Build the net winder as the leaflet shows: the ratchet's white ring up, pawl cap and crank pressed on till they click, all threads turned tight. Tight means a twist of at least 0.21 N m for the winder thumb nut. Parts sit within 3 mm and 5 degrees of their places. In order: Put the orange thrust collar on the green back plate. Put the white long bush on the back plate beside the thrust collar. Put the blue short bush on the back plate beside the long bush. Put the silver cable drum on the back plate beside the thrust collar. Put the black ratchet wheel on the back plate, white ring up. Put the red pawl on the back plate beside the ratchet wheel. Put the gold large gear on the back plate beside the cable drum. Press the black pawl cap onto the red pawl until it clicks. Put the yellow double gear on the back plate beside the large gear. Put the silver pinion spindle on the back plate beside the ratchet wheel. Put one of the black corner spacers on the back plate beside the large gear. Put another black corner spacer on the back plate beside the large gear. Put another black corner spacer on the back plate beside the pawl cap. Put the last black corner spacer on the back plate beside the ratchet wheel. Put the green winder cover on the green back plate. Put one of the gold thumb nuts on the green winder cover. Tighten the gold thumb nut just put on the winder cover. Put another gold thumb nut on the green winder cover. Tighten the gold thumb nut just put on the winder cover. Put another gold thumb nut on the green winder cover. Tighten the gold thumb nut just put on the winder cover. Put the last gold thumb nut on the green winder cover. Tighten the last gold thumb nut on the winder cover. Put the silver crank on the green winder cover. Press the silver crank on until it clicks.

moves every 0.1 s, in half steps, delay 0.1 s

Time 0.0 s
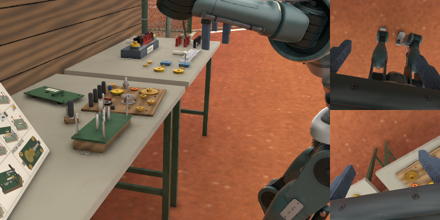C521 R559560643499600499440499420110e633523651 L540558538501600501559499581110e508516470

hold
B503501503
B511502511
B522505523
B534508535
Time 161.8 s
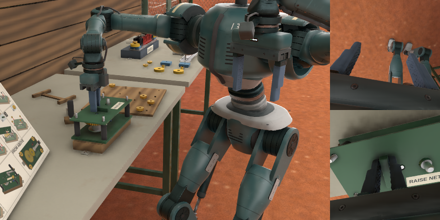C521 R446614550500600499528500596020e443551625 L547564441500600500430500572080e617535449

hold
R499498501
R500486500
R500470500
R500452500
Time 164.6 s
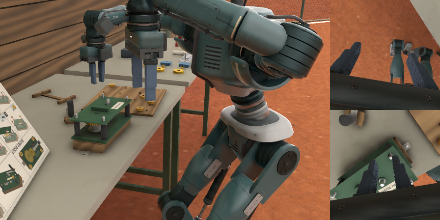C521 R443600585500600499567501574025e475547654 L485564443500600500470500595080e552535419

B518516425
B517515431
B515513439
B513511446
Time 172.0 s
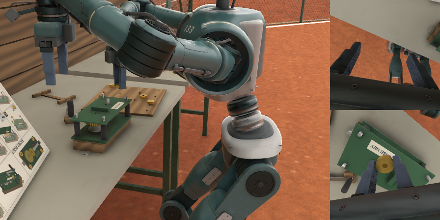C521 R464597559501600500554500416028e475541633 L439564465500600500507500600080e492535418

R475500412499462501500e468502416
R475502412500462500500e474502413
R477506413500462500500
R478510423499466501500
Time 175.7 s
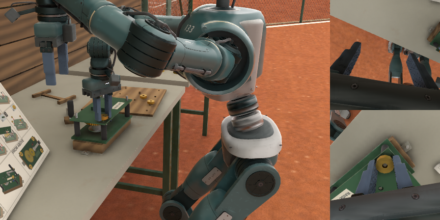C521 R455612528501600500424500435028e464548602 L439564465500600500507500600080e492535418

R501506499501620501500
R501506499501620501500
R501506499499622501500
R501506499499620501500
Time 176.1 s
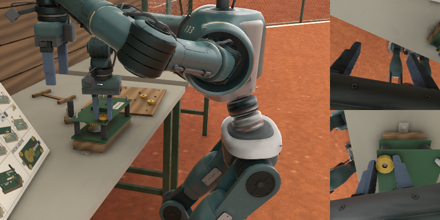C521 R455612528501600500401501516028e465546601 L439564465500600500507500600080e492535418

R501506499501620501500
R501506499501618501500
R501504499501618501500
R501504499500618500500e501488496
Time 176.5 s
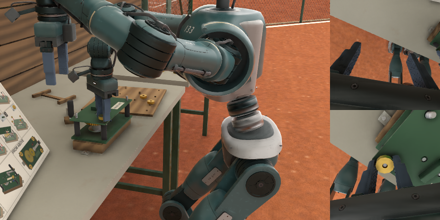C521 R455612527500600500448500586028e465545601 L439564465500600500507500600080e492535418

R501504499500620503500
R500504500501620501500
R500504500500620500500
R500504500500620500500
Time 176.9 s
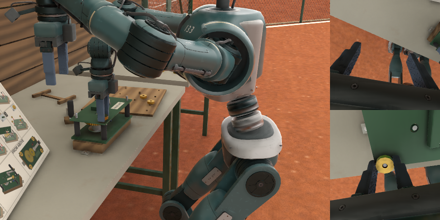C521 R455612527500600500531500595028e465542600 L439564465500600500507500600080e492535418

R500504500500620500500
R500504500500618500500e502484491
R500504500501612501500
R500504500501572501500
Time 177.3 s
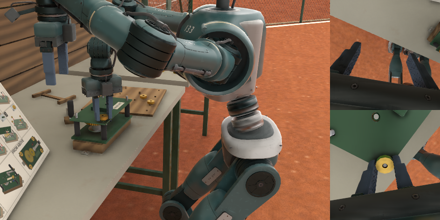C521 R455612527500600500592500538028e466539600 L439564465500600500507500600080e492535418

R500504500500528500500
hold
hold
R500504500500500500510
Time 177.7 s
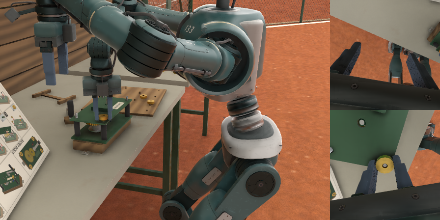C521 R455612527500600500598500517028e466538599 L439564465500600500507500600080e492535418

hold
hold
hold
R500500500500492500500
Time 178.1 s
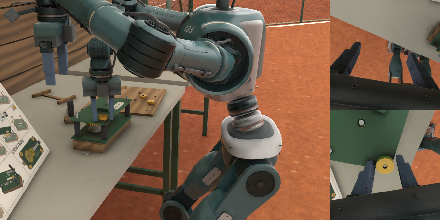C521 R455613527500600500598500517038e466538599 L439564465500600500507500600080e492535418

R500500500500452500500
R500500500500406500500
R500500500500384500500
R500500500500378500500
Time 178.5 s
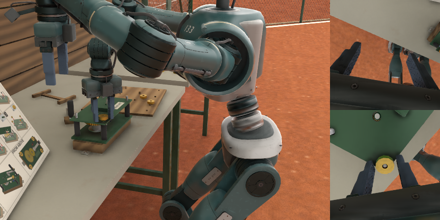C521 R455613527500600500581500559038e466539599 L439564465500600500507500600080e492535418

R500500500500380500500
R500500500501380499500
R500500500501380499500
R500500500499378499500
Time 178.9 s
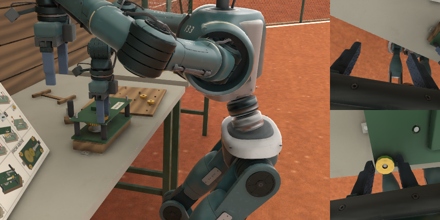C521 R455613527500600500506499600038e465542600 L439564465500600500507500600080e492535418

R500500500499380499500
R500500500500380500500
R500500500500378500500
R500500500500378500500
